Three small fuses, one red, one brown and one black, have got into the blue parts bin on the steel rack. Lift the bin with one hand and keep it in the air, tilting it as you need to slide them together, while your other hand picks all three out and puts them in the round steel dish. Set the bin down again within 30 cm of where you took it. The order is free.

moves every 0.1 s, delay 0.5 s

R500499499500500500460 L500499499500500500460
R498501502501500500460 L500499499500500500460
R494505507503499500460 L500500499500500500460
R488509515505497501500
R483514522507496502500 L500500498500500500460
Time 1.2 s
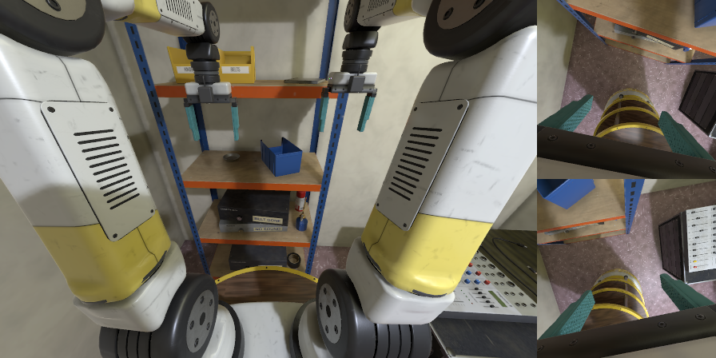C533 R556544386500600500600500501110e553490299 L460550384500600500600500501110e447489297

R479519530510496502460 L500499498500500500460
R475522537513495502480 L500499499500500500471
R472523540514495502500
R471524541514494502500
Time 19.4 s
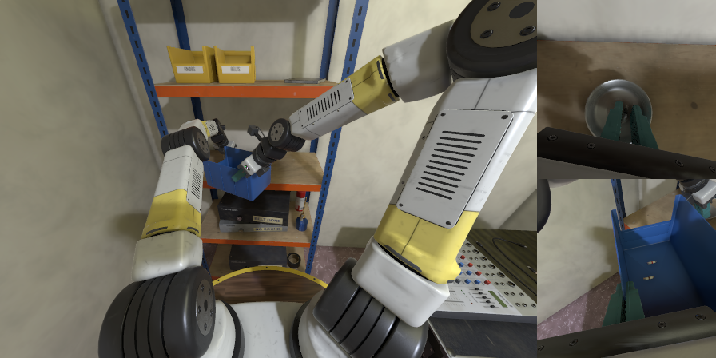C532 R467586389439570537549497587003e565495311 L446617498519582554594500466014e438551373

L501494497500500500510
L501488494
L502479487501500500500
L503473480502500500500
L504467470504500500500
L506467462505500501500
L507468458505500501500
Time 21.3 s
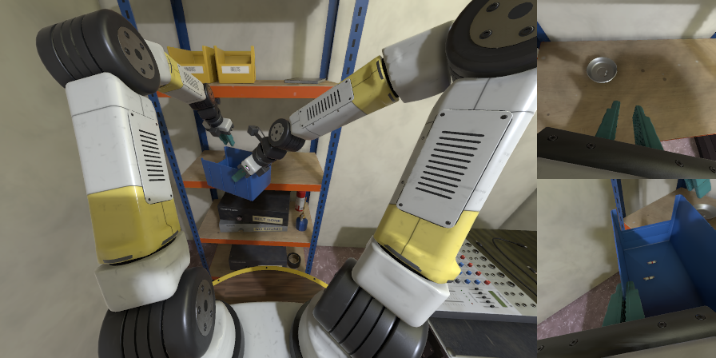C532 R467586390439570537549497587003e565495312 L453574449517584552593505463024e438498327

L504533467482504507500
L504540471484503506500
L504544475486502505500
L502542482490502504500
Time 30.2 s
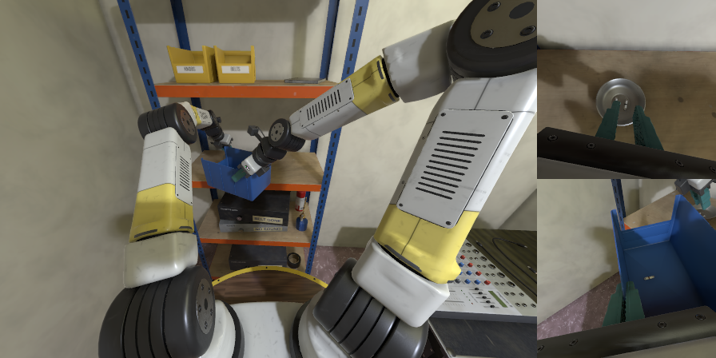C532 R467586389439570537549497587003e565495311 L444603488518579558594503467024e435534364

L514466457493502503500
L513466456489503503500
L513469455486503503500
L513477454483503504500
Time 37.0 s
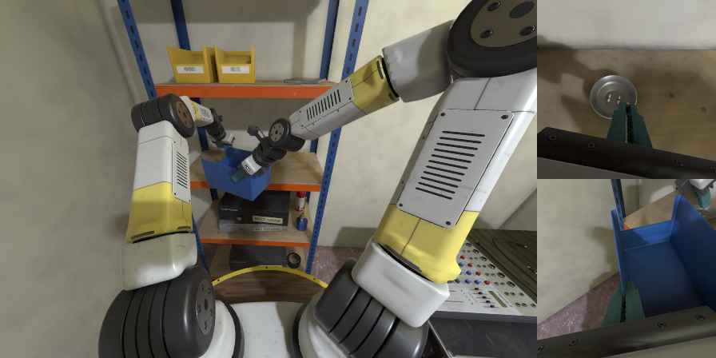C532 R467586390439570538549497587003e565495311 L445605491519581555594501466006e436536366

L500501499
hold
hold
hold
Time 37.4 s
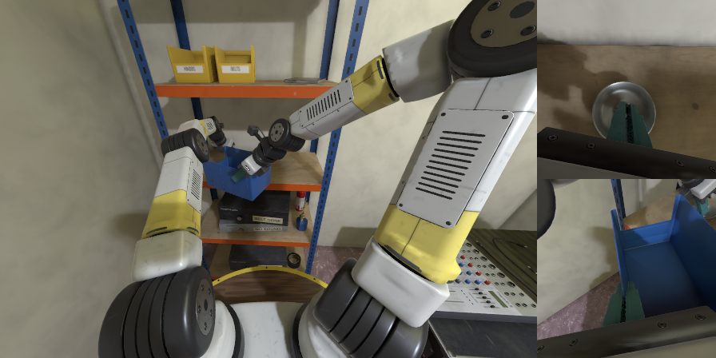C532 R467586389439570537549497587003e565495311 L444615498519582554594500466006e438552373

L501500498500500500510
L501500498500500500508
hold
hold
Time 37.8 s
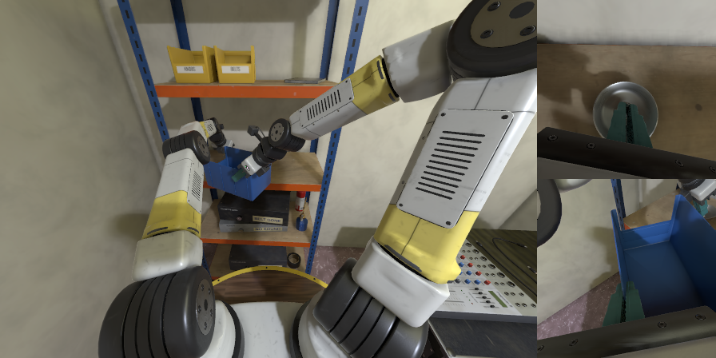C532 R467586389439570537549497587003e565495311 L443616499519582554594500466006e438554374

hold
hold
hold
hold
R501499501 L500495498
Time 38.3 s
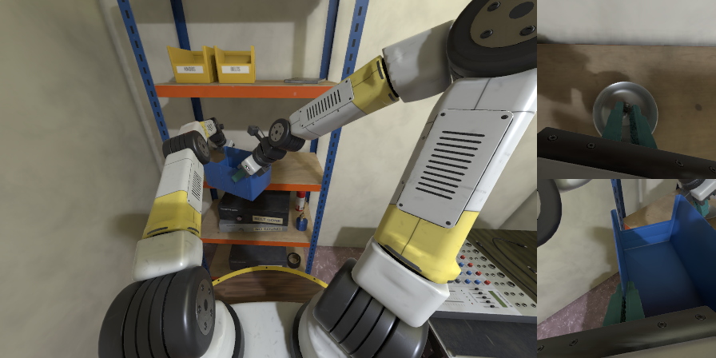C532 R467586389439570537549497587003e565495311 L443616499519582554594500466016e438554374

R502499503501502500500 L500489498
R504499508501504500500 L497478497
R506499513502506500500 L492471493
R509499520502508501500 L481471484
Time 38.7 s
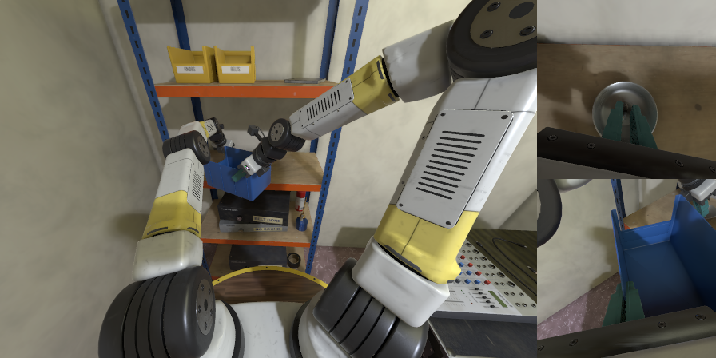C532 R467586389439570537549497587003e565495311 L443616499519582554594500466014e438554374

R512500526501509501500 L472475478
R515501532501510500500 L469479477
R518501538501511500500 L475485480
R521500543501511500500 L483490486
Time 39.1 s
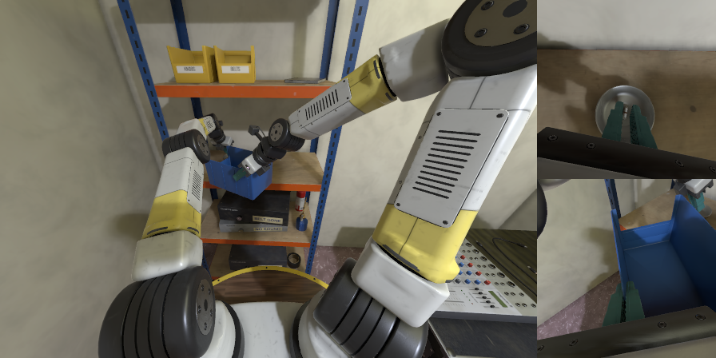C532 R468587392440570540553497585003e564495311 L442610498519582554594500466014e438553374

R524501547501512500500 L490494491
R525502549502512500500 L495497495
R525502550502511500500
R526501550501511500500 L501499498
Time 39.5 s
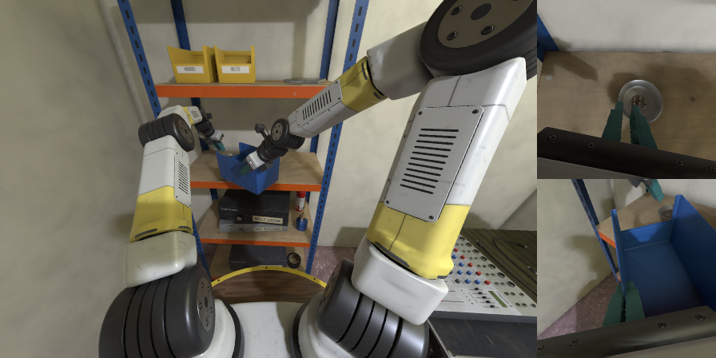C532 R474588405446569548564497576003e559494314 L431600490519582554594500466014e431541367

R525501549501512500500
R523501546502512500500
R520502542502511500500 L500499498
R517504538501510500500
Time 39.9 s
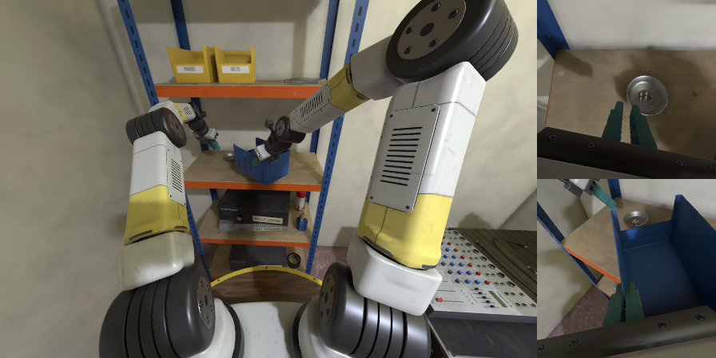C532 R484589426455569557577497564003e554496321 L426598487519582554594500466014e427537363

R514506533501510500500
R511508526502509499500
R508510519502507499500
R505511511501505500500
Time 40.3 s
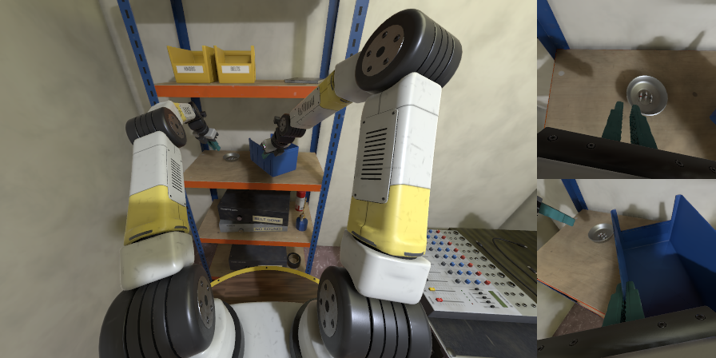C532 R495591448466569563587497550003e549500331 L427598487519582554594500466014e427536363

R504511505
R502509501501501500500
R501507500
R500504499500500500500
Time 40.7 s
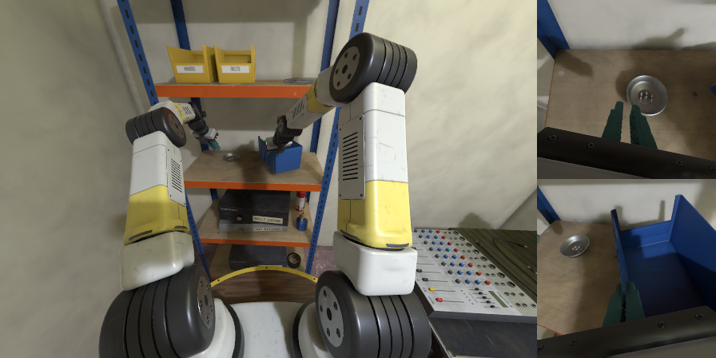C532 R500595461475569568593496538003e541504339 L427598487519582554594500466014e427536363

R501501499
hold
R500499498
hold
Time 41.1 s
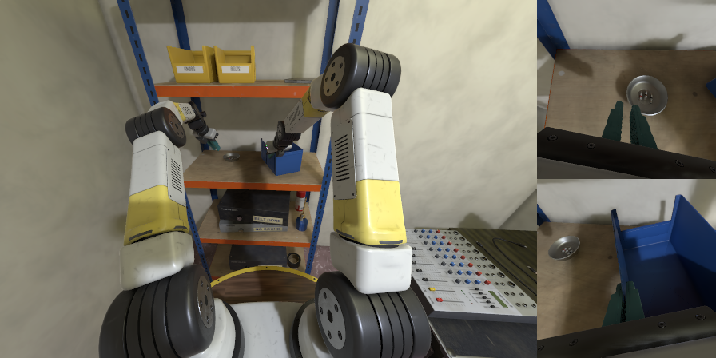C532 R501599464477569569594497534003e538507343 L427598487519582554594500466014e427536363

hold
hold
R501499499
L501499498
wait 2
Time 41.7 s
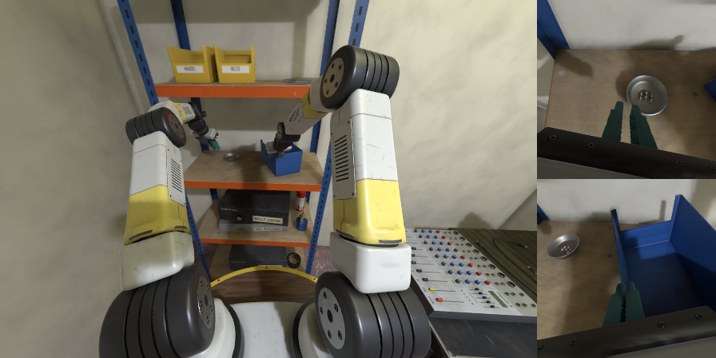C532 R501600464477569568594497534003e538508344 L427598487519582554594500466014e427536363

R501500499500500500537 L501499498500500500526
hold
hold
hold
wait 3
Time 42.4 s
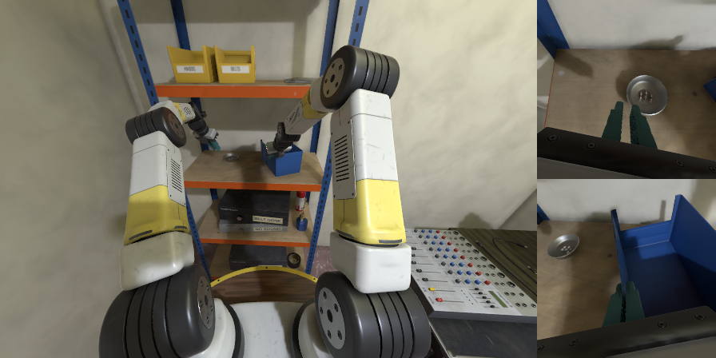C532 R501600464477569568594498534003e538508344 L427598487519582554594500466014e427536363

hold
R501496496
R503491492
R505484486
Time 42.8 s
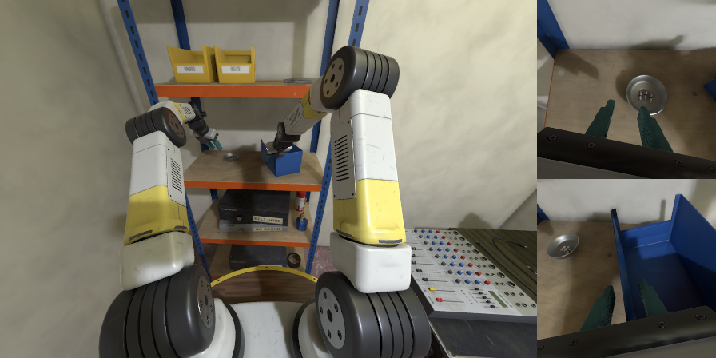C532 R501601464477569568594497534040e538508344 L427598487519582554594500466040e427536363

R507478480
R509472474
R511468471
R510470473
R508476477
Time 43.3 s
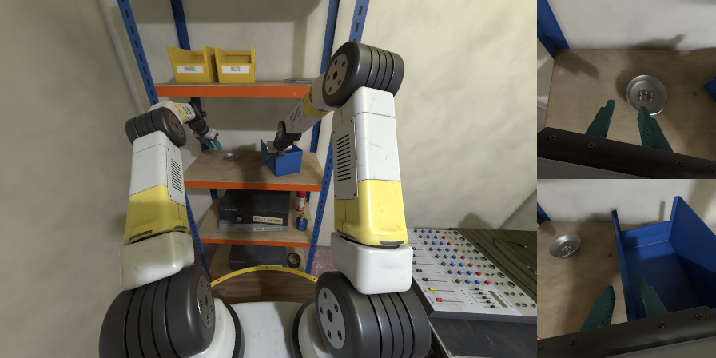C532 R502598462477570568594497534040e538506342 L427598487519582554594500466040e427536363

R506484484
R504490490
R502495495
hold
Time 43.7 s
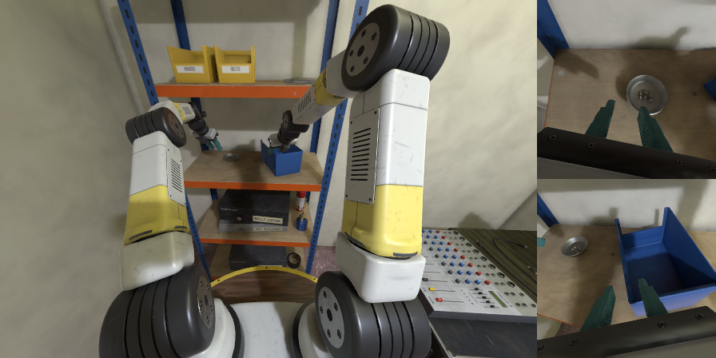C532 R506586451477569568594497534040e542498330 L427598487519582554594500466040e427536363

R500499499
hold
hold
hold
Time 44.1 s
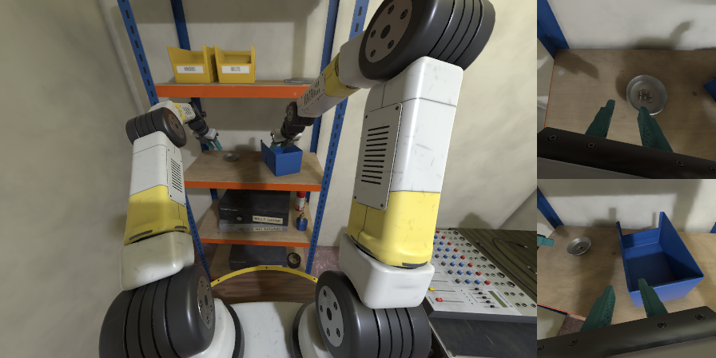C532 R508580445477569568594497534040e544494321 L427598487519582554594500466040e427537363

hold
hold
hold
hold
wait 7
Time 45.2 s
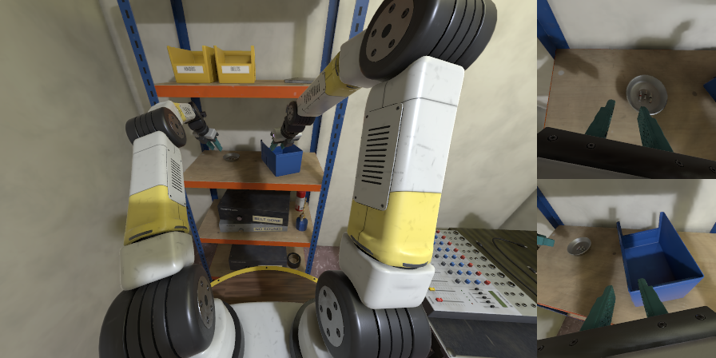C532 R508580445477569568594497534040e544494321 L427598487519582554594500466040e427536363

hold
hold
hold
hold
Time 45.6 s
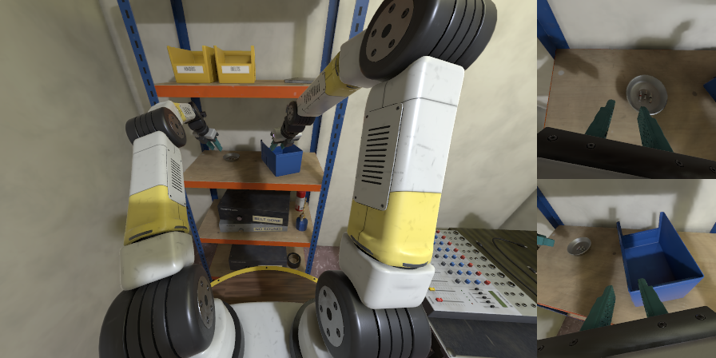C532 R508580445477569568594497534040e544494321 L427598487519582554594500466040e427536363

done
